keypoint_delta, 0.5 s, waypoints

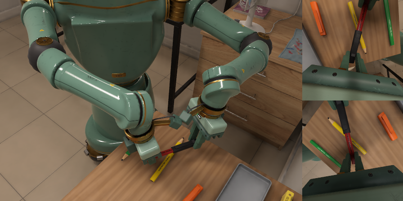R 1 593 373, 18 98 7, 36 0 -93, 13. L 128 590 423, -16 98 -7, -38 0 93, 18. Camera 644, 0 71 70, 100 -1 0

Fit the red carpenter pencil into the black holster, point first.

R511500505503499490497499508 L500500500503499491496500509
